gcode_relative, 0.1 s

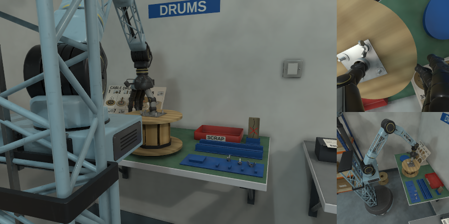R 724 111 998, -3 -5 -100, 57 82 -6, 116, tips 0 -73 176, 30 95 176, 0 66 178, -30 94 176. Base. Camera -392 -371 1231, 93 30 -20, 30 -95 -1

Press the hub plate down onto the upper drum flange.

G91 G1 X-0.5 Y0.9 Z0.0 A0.1 B-0.2 C0.6 S100.8
